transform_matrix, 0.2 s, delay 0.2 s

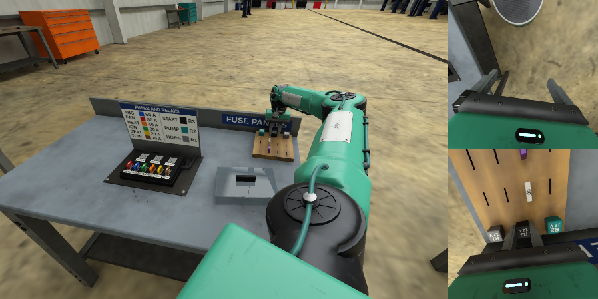R 328 -919 39, 0 0 -100, 94 34 0, 27. L 479 147 373, 0 0 -100, 0 100 0, 110. Base. Head -58 37. Camera 99 -77 577, 42 -68 -61, -85 -53 0
right matrix: -0.343 0.939 0.004 0.328 0.939 0.343 -0.004 -0.919 -0.005 0.002 -1.000 0.039; gripper: 0.027
left matrix: -1.000 -0.002 -0.001 0.479 -0.002 1.000 0.001 0.147 0.001 0.001 -1.000 0.373; gripper: 0.110
base: 0.000 0.000 0.000
head: -1.016 0.649

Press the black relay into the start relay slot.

right matrix: -0.344 0.939 0.004 0.329 0.939 0.344 -0.004 -0.918 -0.005 0.002 -1.000 0.059; gripper: 0.000
